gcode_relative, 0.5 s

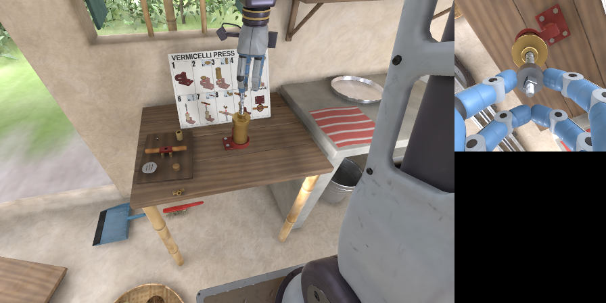R 802 2 297, 1 0 -100, 89 -45 1, 20, tips 18 -18 147, 18 18 147, -18 6 143, -18 -6 143. Camera 309 173 568, 68 -15 -72, -21 -98 0

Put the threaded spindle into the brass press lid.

G91 G1 X-9.3 Y14.5 Z-1.4 A0.0 B0.3 C-59.4 S4.8
M100 (index) 0.0 1.1 1.1
M100 (middle) 0.0 1.3 0.2
M100 (ring) 0.0 -1.2 0.2
